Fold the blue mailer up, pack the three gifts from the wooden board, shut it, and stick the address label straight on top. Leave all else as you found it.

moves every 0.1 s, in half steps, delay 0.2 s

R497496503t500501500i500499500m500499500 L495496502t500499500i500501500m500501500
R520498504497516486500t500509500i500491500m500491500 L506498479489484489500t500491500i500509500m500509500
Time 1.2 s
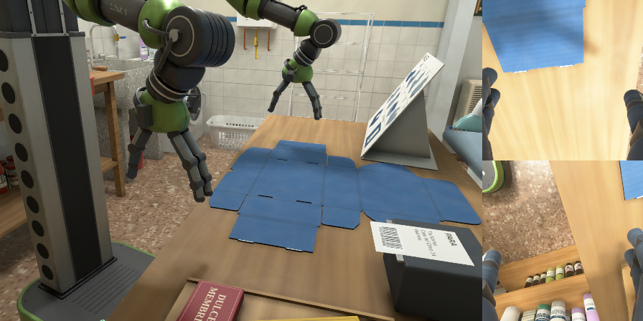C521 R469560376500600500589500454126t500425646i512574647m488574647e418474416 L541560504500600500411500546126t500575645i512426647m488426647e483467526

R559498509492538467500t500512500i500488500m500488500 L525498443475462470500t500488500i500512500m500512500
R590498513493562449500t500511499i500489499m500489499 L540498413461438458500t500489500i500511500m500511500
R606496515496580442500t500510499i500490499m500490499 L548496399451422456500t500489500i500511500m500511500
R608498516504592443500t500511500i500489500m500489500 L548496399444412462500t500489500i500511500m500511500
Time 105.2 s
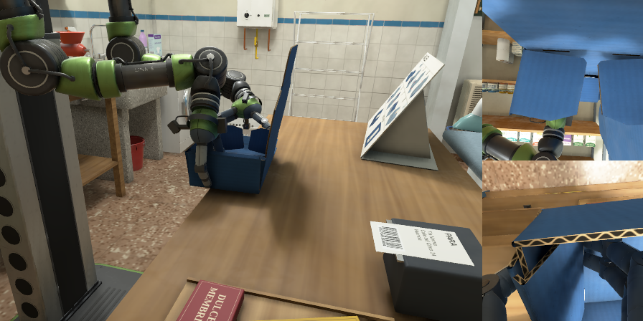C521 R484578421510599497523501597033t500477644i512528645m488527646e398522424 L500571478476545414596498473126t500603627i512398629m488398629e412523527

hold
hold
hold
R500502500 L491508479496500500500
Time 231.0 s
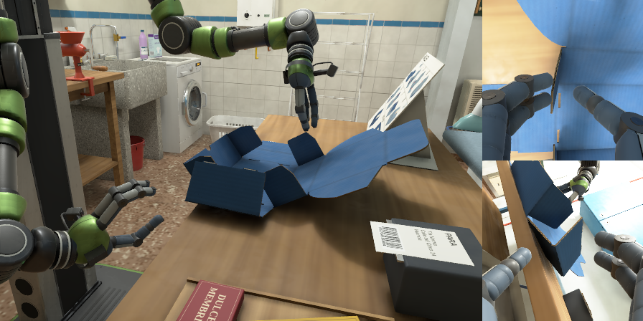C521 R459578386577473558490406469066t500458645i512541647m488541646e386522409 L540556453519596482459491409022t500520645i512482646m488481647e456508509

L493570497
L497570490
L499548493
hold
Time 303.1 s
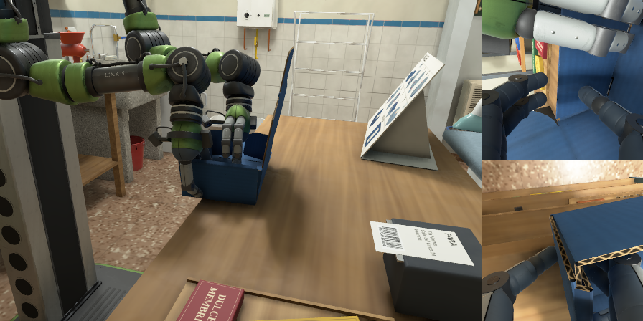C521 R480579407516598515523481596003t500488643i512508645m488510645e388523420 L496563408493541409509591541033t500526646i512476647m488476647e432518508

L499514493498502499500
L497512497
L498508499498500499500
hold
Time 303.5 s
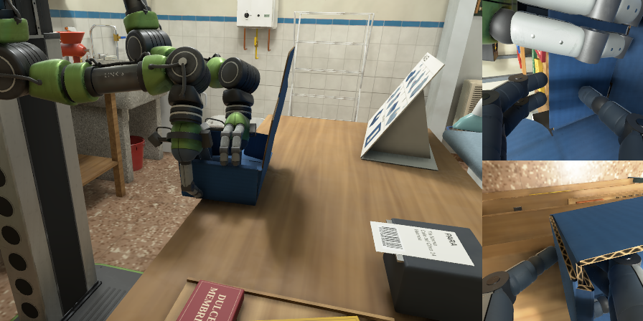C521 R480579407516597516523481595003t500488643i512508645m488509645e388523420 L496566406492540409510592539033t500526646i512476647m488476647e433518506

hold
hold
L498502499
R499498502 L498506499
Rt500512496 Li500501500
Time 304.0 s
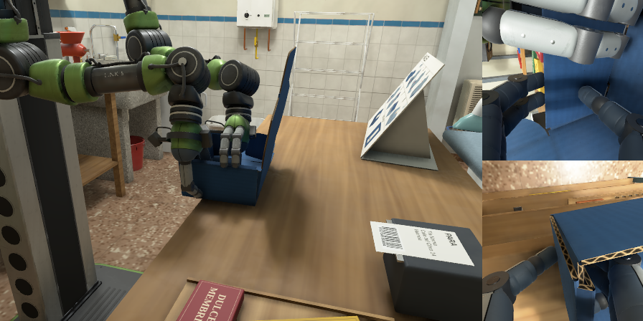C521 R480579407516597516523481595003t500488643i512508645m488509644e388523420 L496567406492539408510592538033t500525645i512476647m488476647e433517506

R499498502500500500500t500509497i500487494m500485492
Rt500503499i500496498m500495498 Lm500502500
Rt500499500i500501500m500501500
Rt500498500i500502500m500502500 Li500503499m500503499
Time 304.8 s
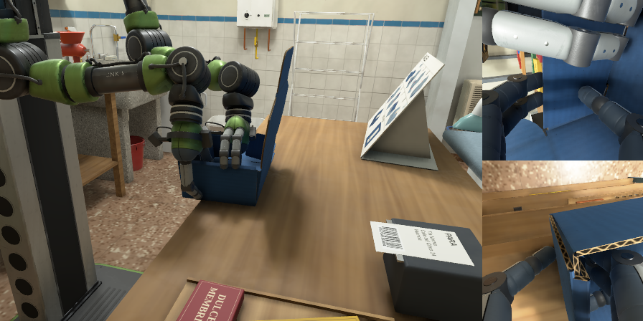C521 R480579407516597516523481595010t500484644i512511645m488512645e388523420 L496568406492539408510592538034t500525645i512475647m488475647e433517506

Rt500497501m500506501
Rt500499501m500504501 Lm500504499
Ri500502500 Li500503499
Lm500505499
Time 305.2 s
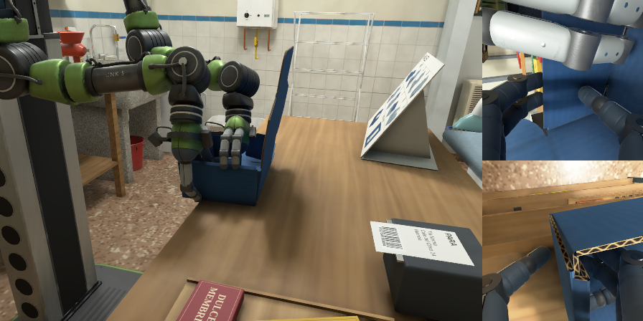C521 R480579407516597516523480595024t500479645i512520646m488519646e388523420 L496568406492539408510592539033t500525645i512475647m488475647e433517506

hold
Li500503500
Li500504500
Lm500505499
R497492501
R499456497 Lm500506499
R502416496
R502386494
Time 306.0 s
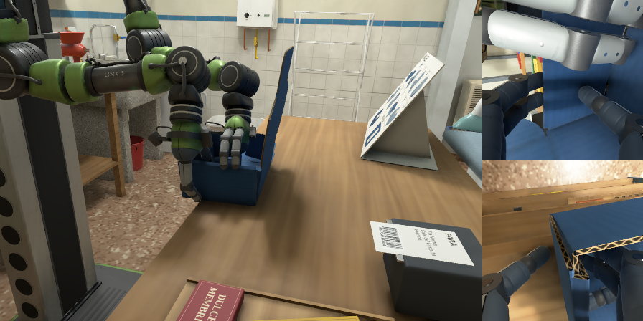C521 R480578407516597516523480595025t500478645i512521646m488520646e388523420 L496568406492539408510592539033t500525645i512476647m488475647e433517506

R499380493501502498500
R490392483504516484500 Li500503499
R484412470512534470500 Lt500498500
R479442461525560460500
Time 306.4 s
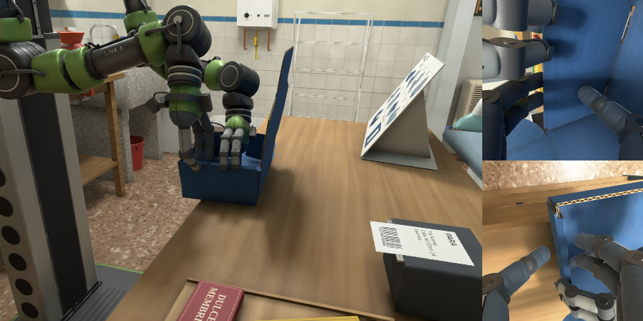C521 R480559406518597516524480595025t500478645i512521646m488520646e390523420 L496568406492539408510592538033t500526646i512476647m488475647e433517506

R482466458538580459500t500495500i500504500m500505500 Li500504498
R483484463550592462500t500492500i500507500m500508500
R486490466557596467500 Lm500506498
R486494471561596473500
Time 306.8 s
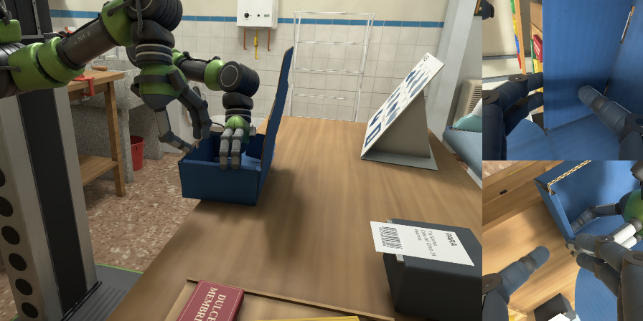C521 R478549399546587519549457576030t500476645i512523646m488523646e383523420 L496568406492539408510592539033t500526646i512476647m488476647e433517506

R489496474565594479500t500499500
R490498477570592483500
R492498477573590486500 Li500504499m500507498
R494498478576588494500
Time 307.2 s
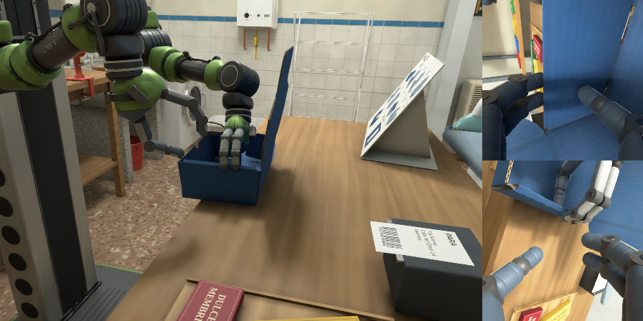C521 R476548394570570514568429517040t500471645i512528647m488528646e375523423 L496568406492540408510592539033t500525646i512476646m488476647e433517506

R493498480580586500500
R493498480584582506500
R495496481585578509500
R496496479588574512500
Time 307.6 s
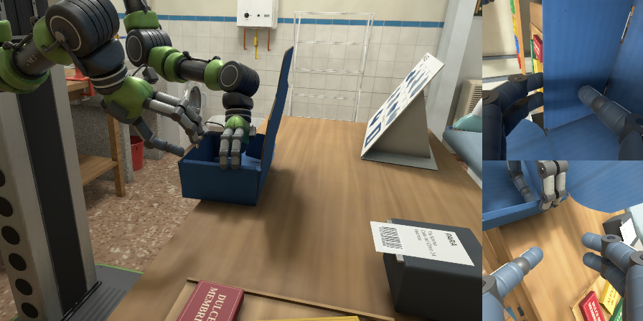C521 R475547389577563505556435448040t500471645i512528647m488528646e373523425 L496568406492540409510592539033t500525646i512476646m488476647e434517506

R496498477590570517500 Lt500497499
R499500476594564523500
R502504473596558530500
R508510475598548540500
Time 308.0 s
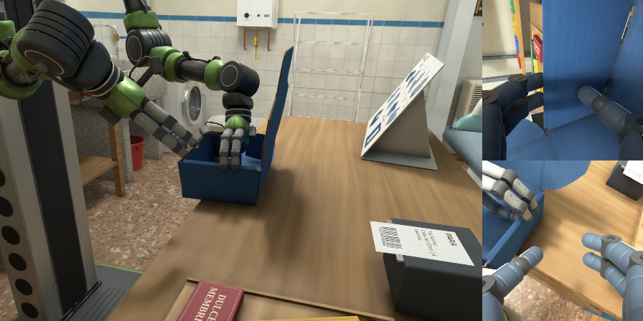C521 R475547385574567505524480405040t500471645i512528647m488528646e376523425 L496568406492540409510592539033t500525646i512476646m488476647e434517506

R514516476597540548500 Li500504500
R520522482595530558500
R523526490592520566500
R527528498586512574500
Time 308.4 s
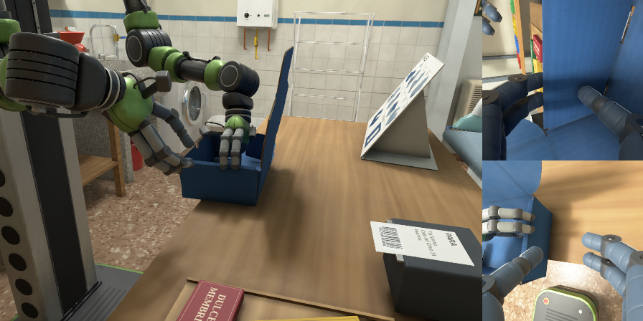C521 R476550381560575528493540409040t500471645i512528647m488528646e384523416 L496568406492540409510592539033t500525645i512476647m488476647e434517506

R527528502582508581500 Lt500497500i500504499
R525526508574518584500
R520526515565532585500
R517526522554548585500 Lm500508498
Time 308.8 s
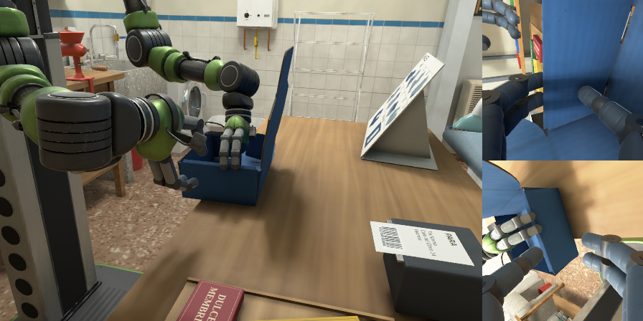C521 R481555381530570565459571442040t500471645i512528647m488528646e398519401 L496568406492540409510592539033t500525645i512476647m488476647e433517506

R514524525547558586500 L497500501497500501500
R511522531541562590500
R512520535539560589500 Li500504498
R515524547533552578500
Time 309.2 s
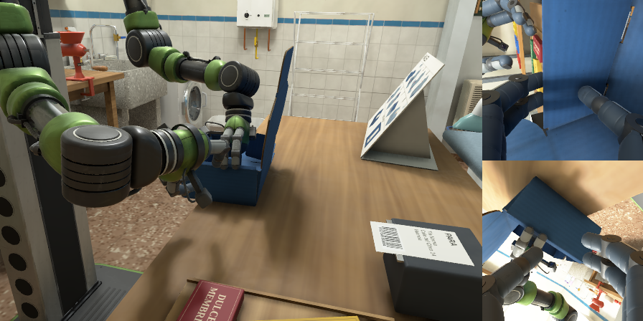C521 R484559384517556581415550483040t500471645i512528647m488528646e402518398 L496568406492539408510592539033t500525646i512476647m488476647e433517506

R516526556526542563500
R512520546515526538500
R505510526508512518500
Lt500497499
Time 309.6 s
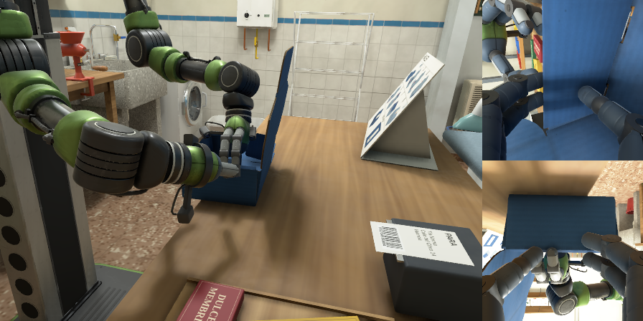C521 R487564393518547586402506517040t500471645i512528647m488528646e397520404 L496568406492539408510592538033t500525646i512476646m488476647e434517506

hold
hold
hold
Lm500509498
R498498504
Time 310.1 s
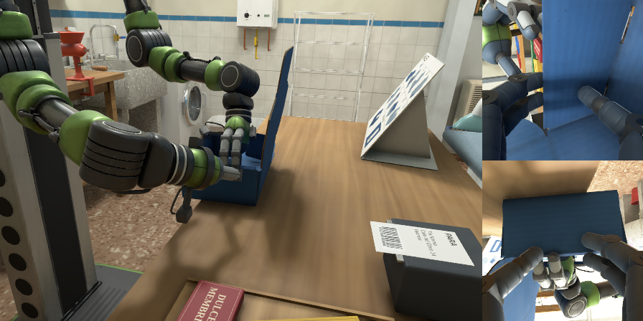C521 R487564394519546587402501520040t500471645i512528647m488528646e396521406 L496568406492539408510592538033t500525645i512476646m488476647e434517506

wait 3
Ri500501500 Li500505500
Rt500489502i500511502m500511502
Rt500467501i500535501m500533501 Lt500496500
Rt500444492i500556492m500555493
Rt500442482i500555485m500558483
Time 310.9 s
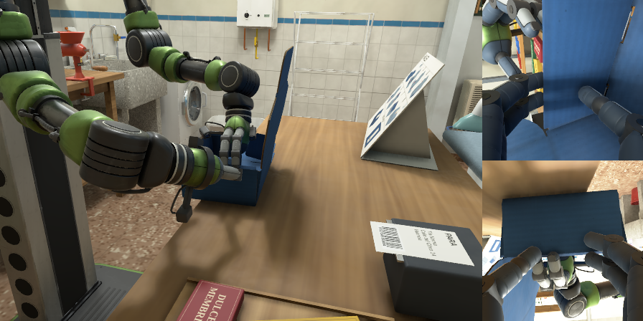C521 R487564395519546587402501520052t500465647i512534648m488534648e396521406 L496568406492539408510592538033t500525645i512476647m488476647e434517506

Rt500459480i500541481 Li500504498
Rt500479486i500523486m500523486 Lm500509497
hold
Rm500505496 Lt500496499
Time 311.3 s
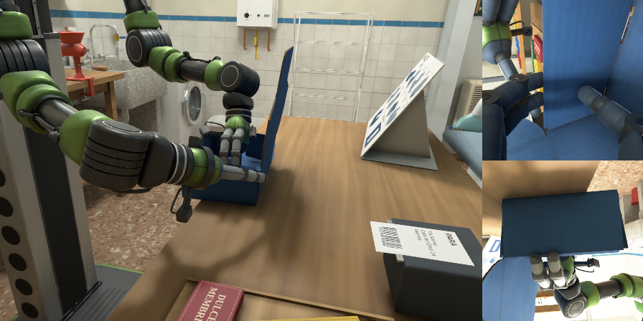C521 R487564395519546587402501520126t500402631i512595634m488595634e396521406 L496568406492539408510592538033t500525646i512476647m488476647e434517506

R500502506
R504516528510498497500
R507532552519496495500
R509534562519496497500
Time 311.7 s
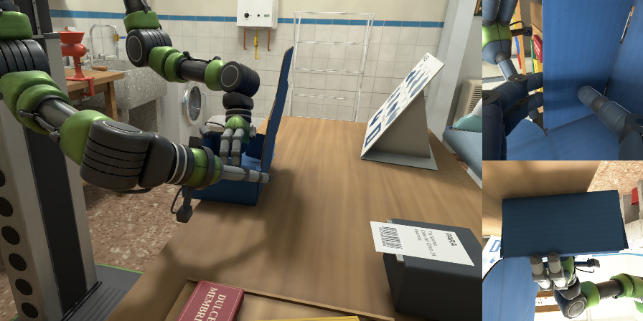C521 R487565395519546587402501520126t500398627i512603629m488602629e396521406 L496568406492539408510592538033t500525646i512476647m488476647e434517506

R508524555
R506512537
R502506522
R500502511
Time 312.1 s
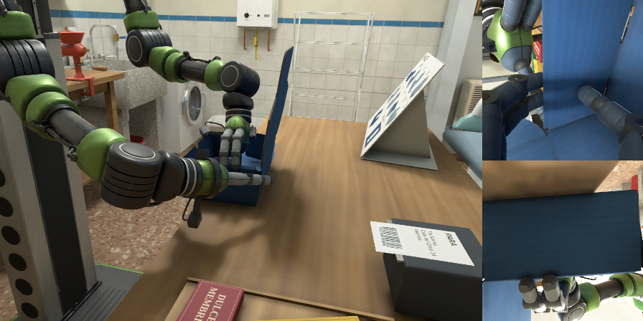C521 R489570405517538591402501518126t500398627i512603629m488602629e398521407 L496568406492539408510592538033t500525646i512476647m488476647e434517506

hold
hold
Rt500505503i500495503m500495503
Rt500513509i500486508m500487508
Rt500513509m500487508
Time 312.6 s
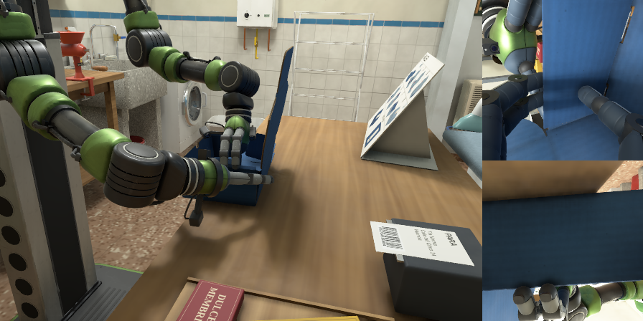C521 R489571407518538591402501518126t500398627i512603629m488602629e397521408 L496568406492539408510592538033t500525646i512476647m488476647e434517506

Rt500499500i500489507m500488508
Rt500500499i500496503m500501499
Rt500505503i500497502m500499501
Rt500512507i500495502m500496502
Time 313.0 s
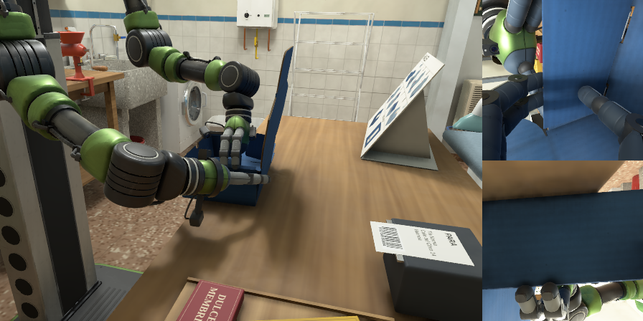C521 R490570406518538591402501519126t500404632i512589637m488592635e397521408 L496568406492539408510592538033t500525646i512476647m488476647e434517506

Rt500514508i500492503m500492504
Ri500492504
Rt500514508i500490505m500490505 Li500505499
Ri500489506
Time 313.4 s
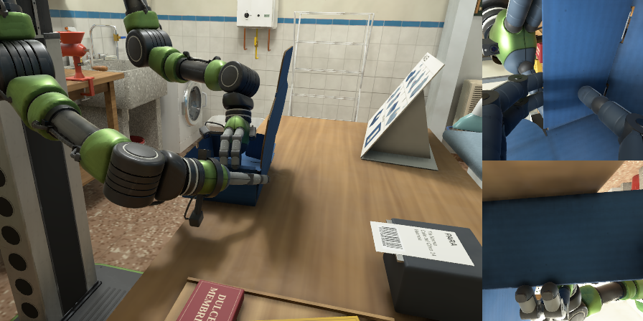C521 R489570406518538591402501519126t500406633i512587638m488592635e397521408 L496568406492539408510592539032t500525645i512476647m488476647e434517506

R500500504500500500500m500490505
Lm500510497
hold
hold
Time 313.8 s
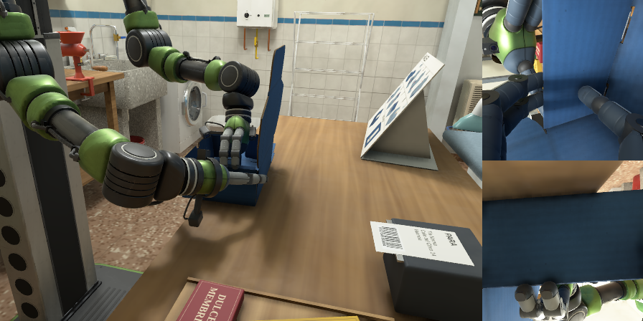C521 R489570406518538591402502519126t500409635i512586639m488589636e397521408 L496568406492539408510592539032t500525646i512476647m488476647e434517506

L499500502
L498492504496502500500
L500486504490502503500
R498500506 L500482506483504504500
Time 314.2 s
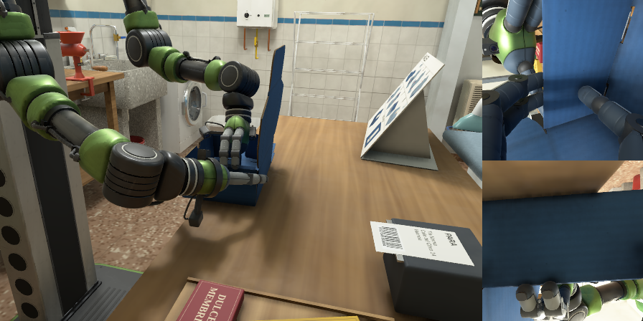C521 R489570406518538591402502519126t500410635i512586639m488588636e397521408 L496568406492539408510592538032t500525646i512476647m488476647e434517506

L501484507475506507500t500495499
Ri500490505 L501490507474508507500i500501499m500505498
L502496505474508505500i500497501m500502499
L499504502i500496501m500499500
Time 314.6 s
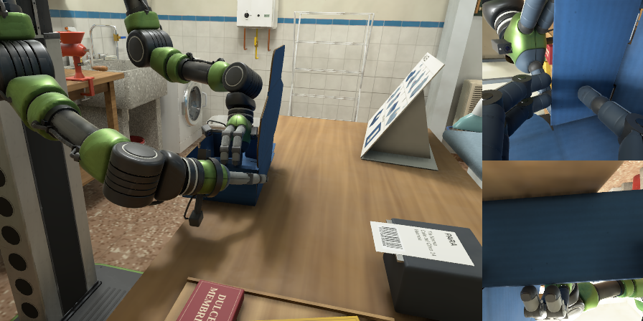C521 R490570406518538591402502519126t500410635i512585639m488588637e397521408 L496566407488530405508595529026t500525645i512480646m488482645e434518507

L498510499491502501500m500494502
L498510499m500493502
Lt500501500m500494502
hold
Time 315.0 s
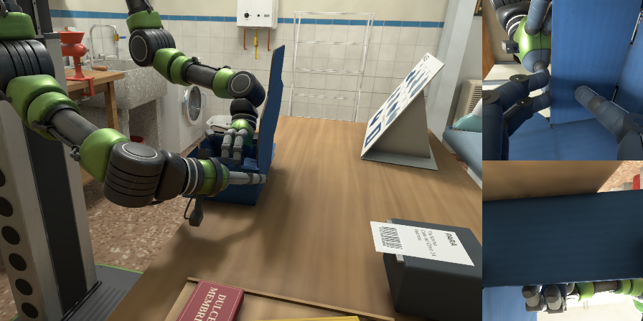C521 R490570406518538591402502519126t500410635i512585640m488587637e397521408 L496566407484521404508598520025t500521644i512477646m488481645e435517508

Lt500504501
Lt500505502
Lt500506502
L496502498496500500500t500506502
L498504499493500501500t500506502
L496506498
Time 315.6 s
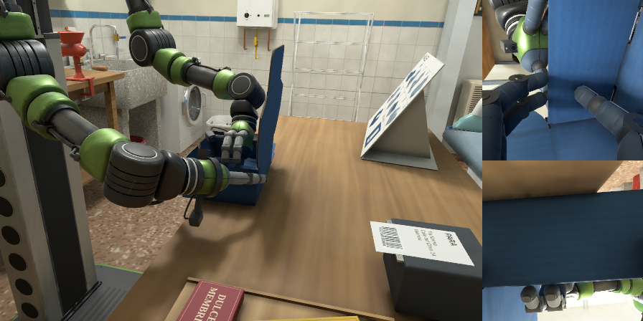C521 R489570406518538591402502519126t500410635i512585640m488587637e397521408 L496567407485521403508598520029t500522645i512476647m488476646e436517508

L496508498t500505501
L496510498t500505501
L497512497
hold
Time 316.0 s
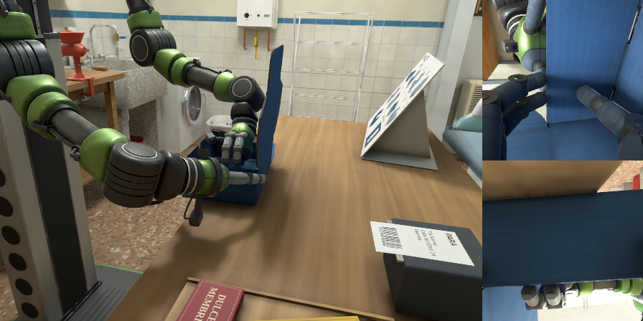C521 R489570406518538591402502519126t500411636i512585640m488587637e397521408 L496567408484518403507598517032t500524645i512475647m488476646e436517508

Li500504499
L496504498500500500500t500498499i500504499m500503499
Ri500490504 Lt500494499i500506499m500506499
hold
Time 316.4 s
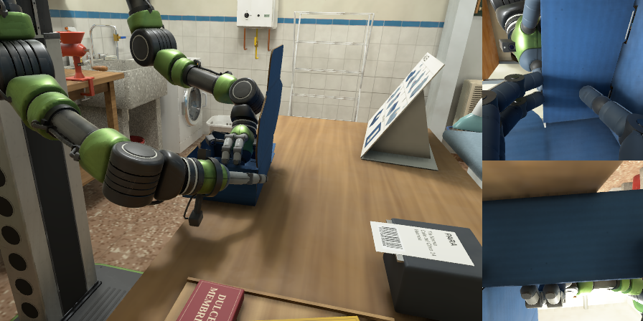C521 R489570406518538591402502519126t500411636i512585640m488586638e397521408 L496568408484517403507598516037t500526646i512472647m488473647e436517507

L496504498t500495499
L495508496
L495510496
L495514496
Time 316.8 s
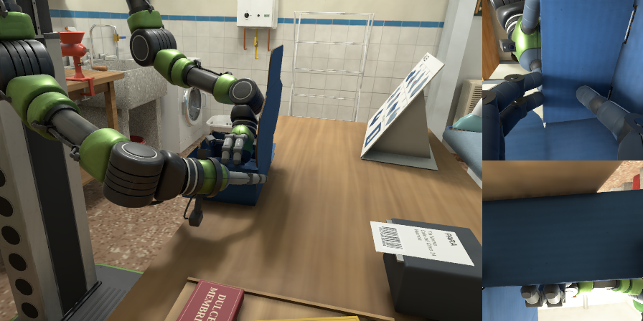C521 R489570406518538591402502519126t500411636i512584640m488586638e397521408 L496568408484517403507598516033t500523645i512472647m488474647e436517508

L495514496
L495514496
Li500509498
hold
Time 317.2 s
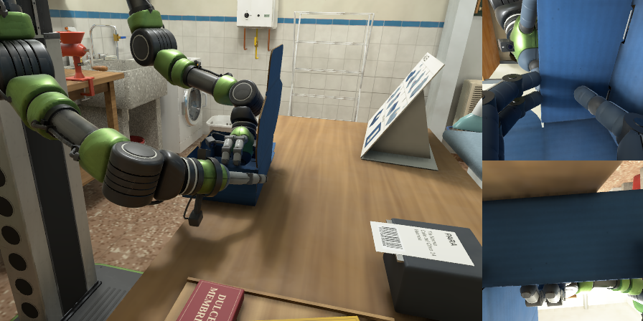C521 R489570406519538591402502519126t500411636i512584640m488586638e397521408 L496569408485516403507599515033t500521644i512470647m488471647e437517507

hold
L495512496
hold
Rt500509505i500489505 L494514498
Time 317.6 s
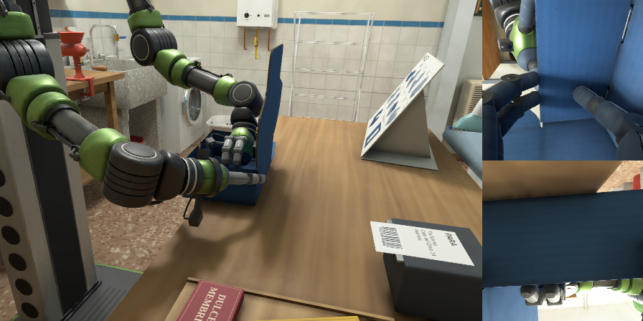C521 R489570406519538591402502519126t500411636i512584640m488586638e397521408 L496570408485516402507599515033t500520644i512469647m488471647e437517507

L494516498
hold
hold
hold
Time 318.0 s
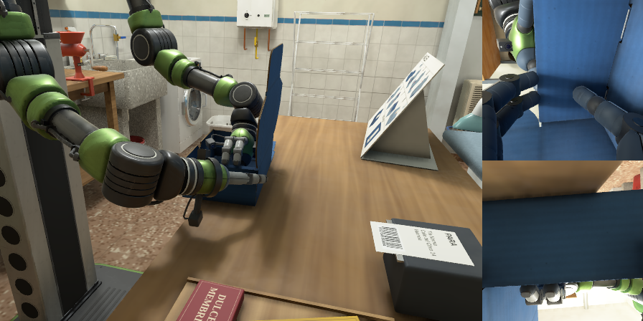C521 R489570406519538591402502519126t500411636i512584640m488586638e397521408 L496570408485516402507599515035t500520644i512467647m488469647e437517507

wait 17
L494514498506500500500
L496516498511500500500
L496518500516502498500
L496518500520502498500
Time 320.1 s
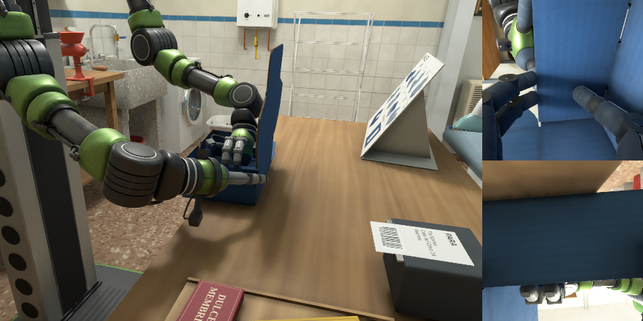C521 R489570406519538591402502519126t500410635i512584640m488586638e397521408 L497570408485516402507599515035t500520644i512467647m488468647e437516507

hold
L494516498512500498500
hold
hold
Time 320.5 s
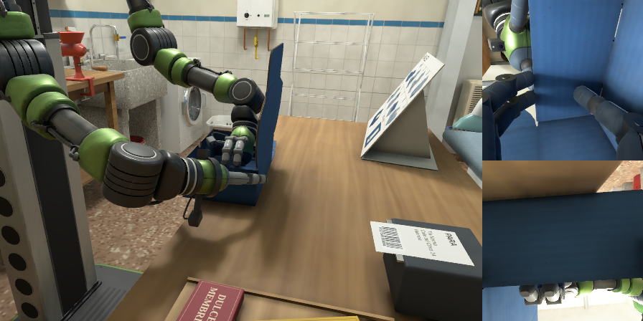C521 R489570406519538591402502520126t500410635i512584640m488586638e397521408 L497571408484523404509597522038t500520644i512464647m488466647e437516507

hold
hold
Rt500508505i500488506m500496503
hold
hold
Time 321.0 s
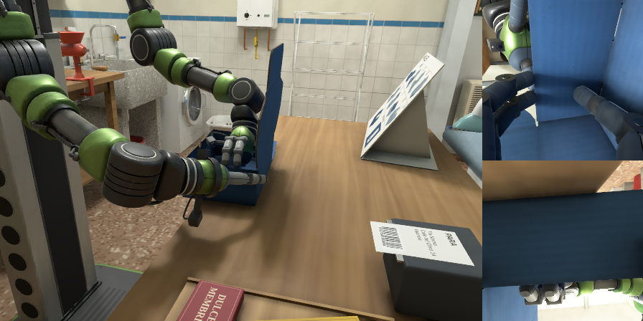C521 R489570406519538591402502520126t500410635i512584640m488586638e397521408 L497571408485523404509597522038t500520644i512464647m488466647e437517507

Rt500510505m500495502
hold
Rt500511506i500488505
hold
